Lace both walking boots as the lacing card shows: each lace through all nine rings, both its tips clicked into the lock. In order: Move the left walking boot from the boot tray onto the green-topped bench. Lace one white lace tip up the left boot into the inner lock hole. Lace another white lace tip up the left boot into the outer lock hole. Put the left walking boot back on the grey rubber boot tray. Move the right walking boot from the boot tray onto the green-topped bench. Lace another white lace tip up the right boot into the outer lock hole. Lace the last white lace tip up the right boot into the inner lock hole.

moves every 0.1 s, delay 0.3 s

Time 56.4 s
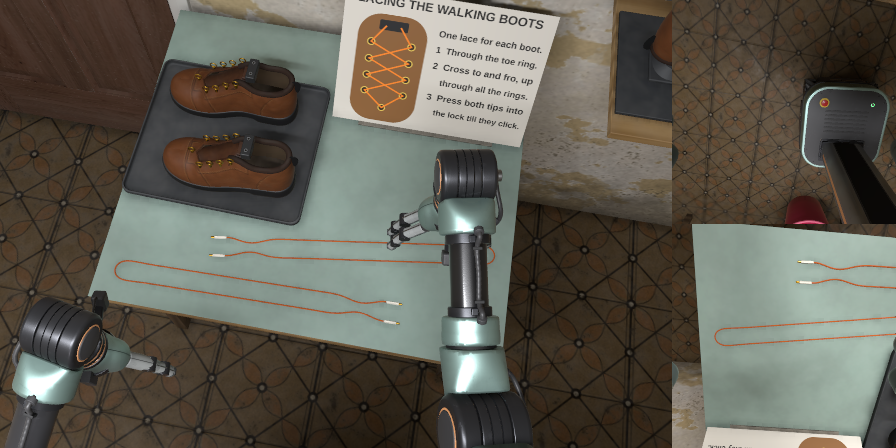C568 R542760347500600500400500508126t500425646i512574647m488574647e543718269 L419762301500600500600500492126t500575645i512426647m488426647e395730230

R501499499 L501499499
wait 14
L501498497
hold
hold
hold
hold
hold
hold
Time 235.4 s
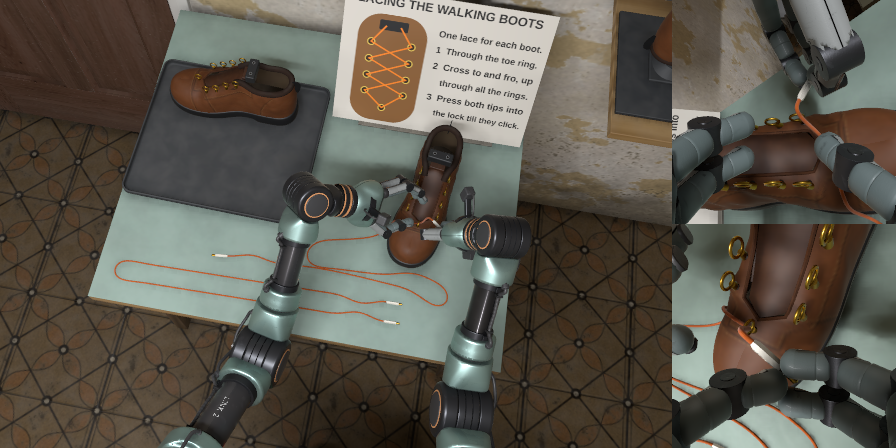C568 R553818372473588538596523515000t500493629i512506630m488504629e553809285 L540809380584554510467565431036t500527645i512474646m488474646e466823314

L508504497
L505502498
hold
hold
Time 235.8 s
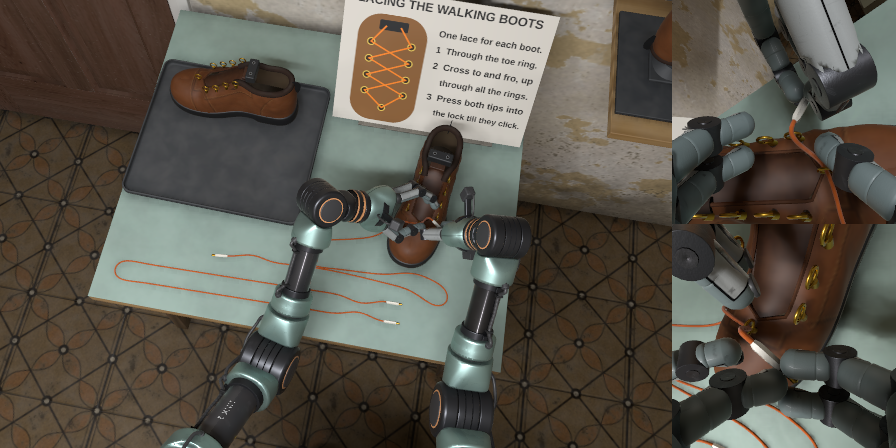C568 R553818372473588538596523515000t500493629i512506630m488504629e553809285 L546813378584554510467564431036t500527645i512474646m488474646e470824311

hold
Lt500492500i500508500m500508500
Lt500499500i500501500m500501500
L499499498t500496499i500504499m500503499
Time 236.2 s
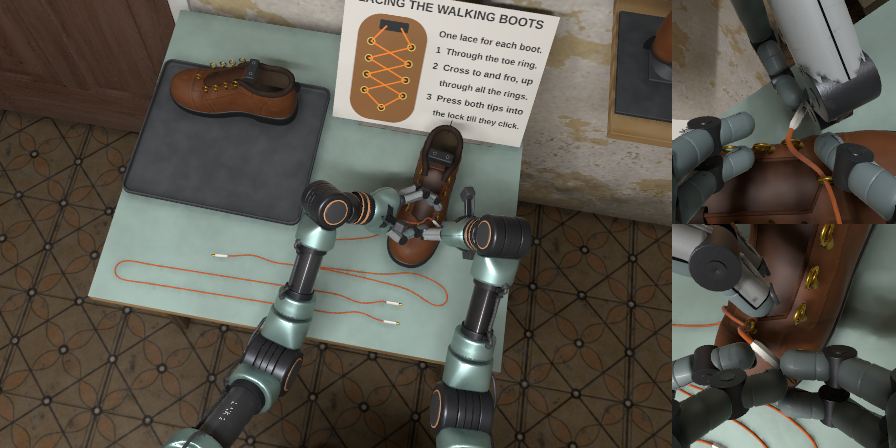C568 R553818372473588538596523515000t500493629i512506630m488504629e553809285 L547813378584554510467565431036t500527645i512474646m488474646e471824310

Lt500495500i500505500m500505500
Lt500496500i500504500m500504500
Lt500496501i500504501m500503501
L500499499500499499500t500496500i500504500m500504500
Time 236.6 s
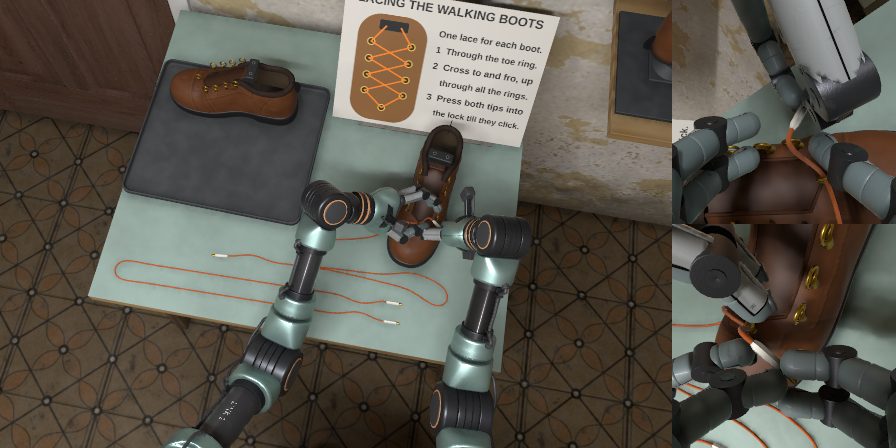C568 R553818372473588538596523515000t500493629i512506630m488504629e553809285 L547813378584554510467565431028t500523645i512478646m488478646e471824310

Lt500496500i500505500m500504500
L500499499500500500500t500495500i500505500m500505500
L500498499t500496500i500505500m500504500
Lt500495500i500505500m500505500
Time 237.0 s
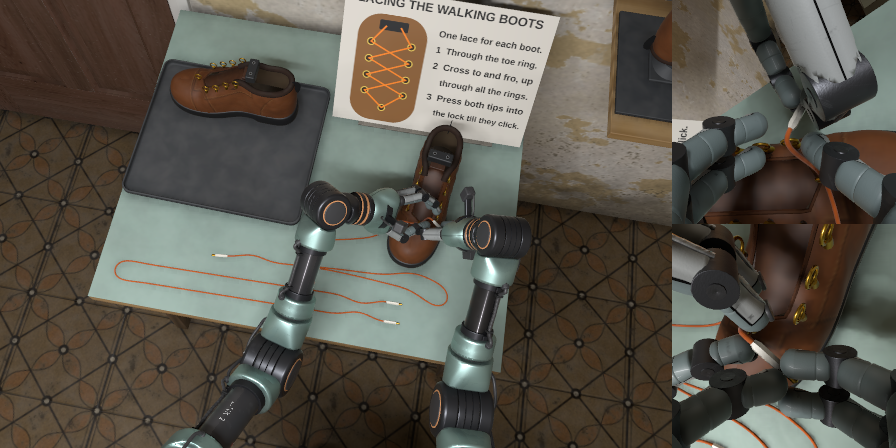C568 R553818372473588538596523515000t500493629i512506630m488504629e553809285 L547813378584554511467565431019t500518645i512483647m488482647e471824310

Lt500495500i500505500m500505500
Lt500495500i500505500m500505500
Lt500495500i500505500m500505500
Lt500495500i500505500m500505500
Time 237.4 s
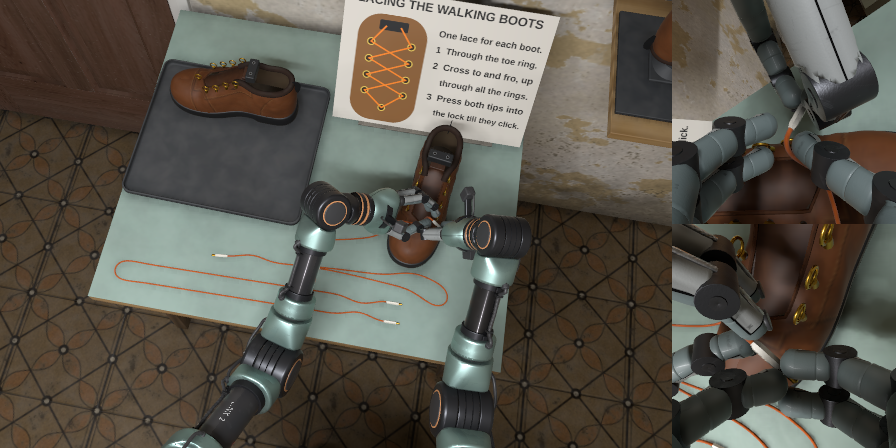C568 R553818372473588538596523515000t500493629i512506630m488504629e553809285 L547813378584554510467565431008t500513645i512489647m488487646e471824310

Rt500501500i500498499 Lt500495500i500505500m500505500
Ri500499500 Lt500494500i500506500m500505500
Rt500499500i500501500m500501500 Lt500494499i500506499m500506499
Rt500498500i500502500m500502500 Lt500495498i500505498m500504499
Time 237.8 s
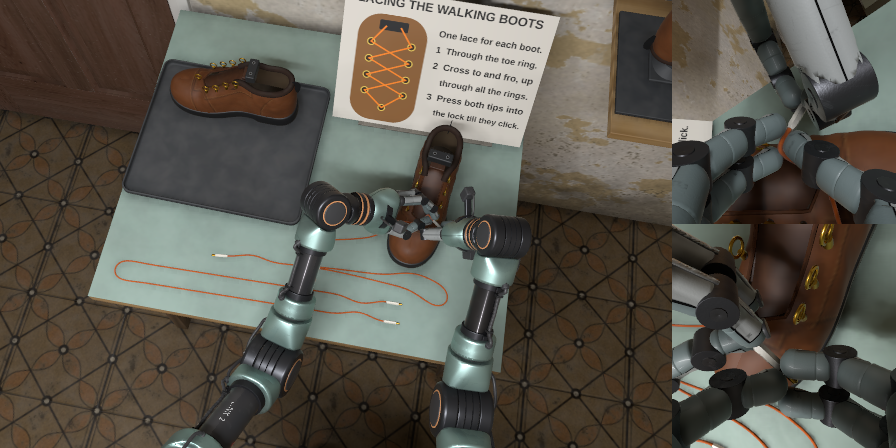C568 R553818372473588538596523515000t500493629i512506630m488504629e553809285 L547813378584554510467565431000t500508646i512493647m488493647e471824310

Rt500496500i500504500m500504500 Lt500491496i500509496m500507497
Rt500495500i500505500m500505500 Lt500492497i500507497m500506498
Rm500506501 Lt500493497i500507497
hold
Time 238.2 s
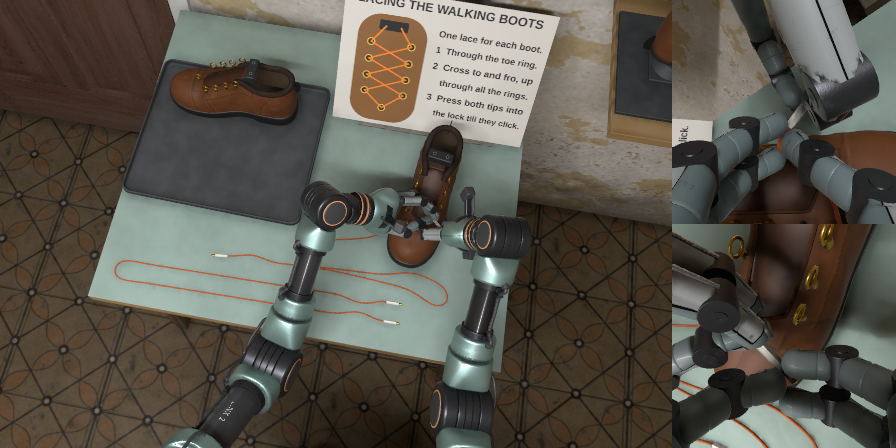C568 R553818372473588538596523515000t500492629i512508630m488505629e553810285 L547813378584554510467565431000t500507647i512494648m488494648e471824310

Rm500503501
Rt500499500
hold
R502498497
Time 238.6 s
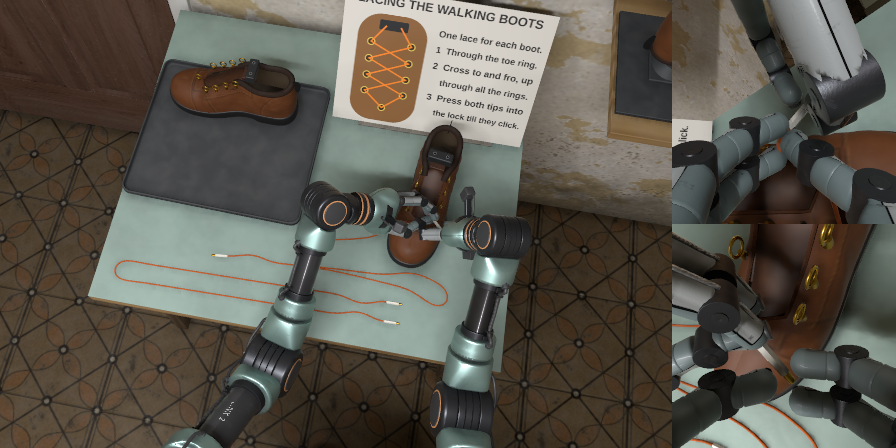C568 R553818372473588538596523515007t500487629i512512630m488511630e553809285 L547813378584554510467565431000t500506647i512495648m488495648e471824310

R505497495
R510495490
R515492486501499501500
R516485484505496504500 L498498498
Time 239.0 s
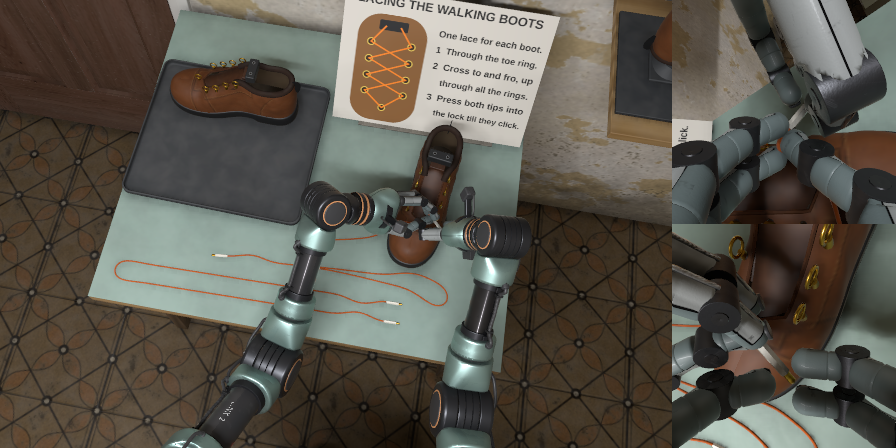C568 R553817372473588538596523515008t500487629i512512631m488512630e553810285 L547813378584554510467565431000t500506647i512495648m488495648e471824310

R515478484511491508500 L497497498
R510470484518484513500 L495496498
R504467484523480516500 L494496498
R499469484522481515500 L495497498
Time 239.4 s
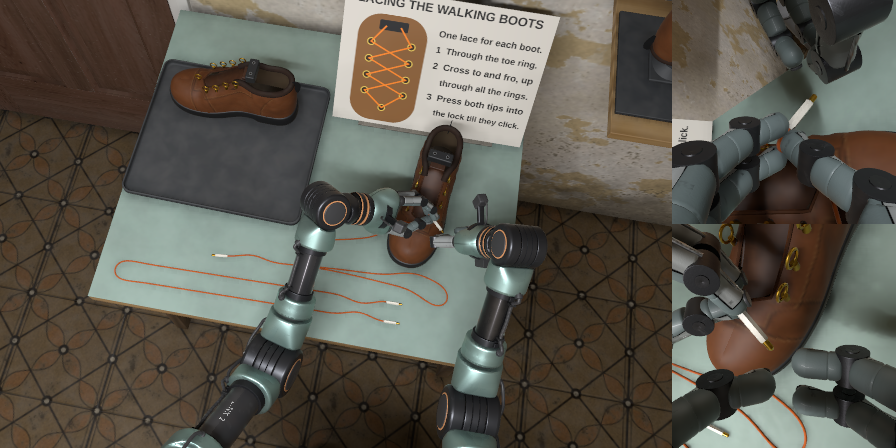C568 R559813366468585542595525520008t500487629i512512631m488512630e561813282 L546813378584554510467565431000t500506647i512495648m488495648e470824310

R497474485518485512500
R497483491511491508500
R498492496506496504500 L499499499
R499497498
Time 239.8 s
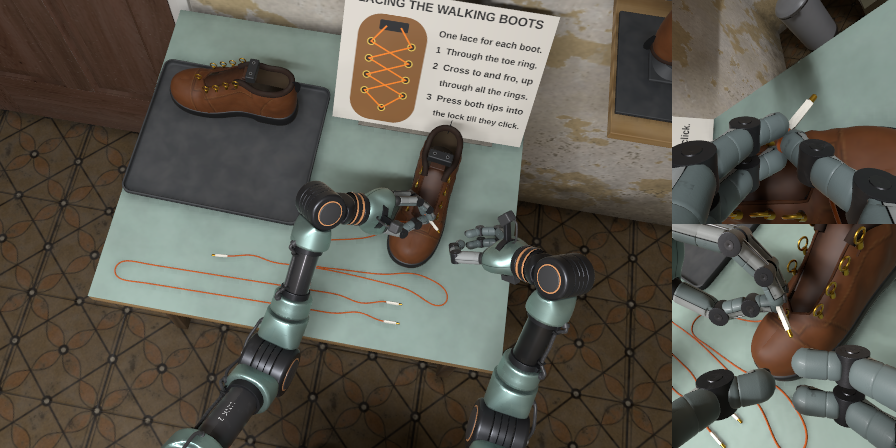C568 R560800360443563553580530551009t500487629i512512631m488512630e573819275 L545812378584554511467565431000t500506647i512495648m488495648e469824311

hold
hold
hold
hold
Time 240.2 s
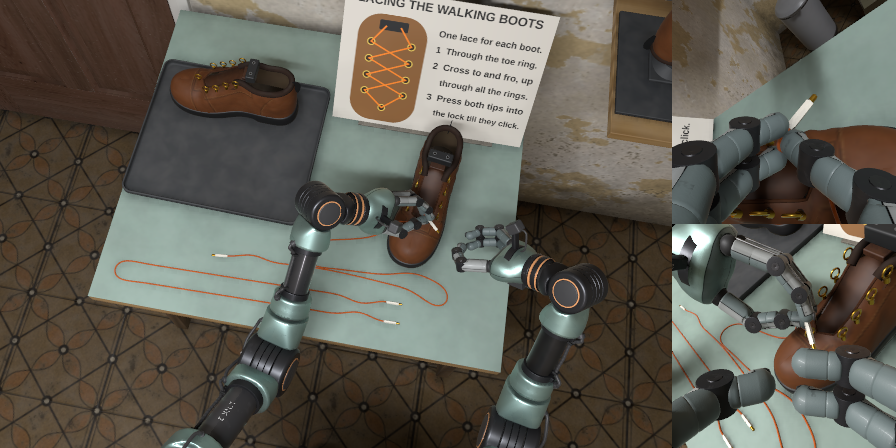C568 R559797358437555554576530558009t500487629i512512631m488512630e575820274 L544812378584554510467565431000t500506647i512495648m488495648e469825311

Rt500499501m500501501
Rt500493507i500507507m500508507
Rt500475516i500526516m500526516
Rt500455517i500542517m500542517
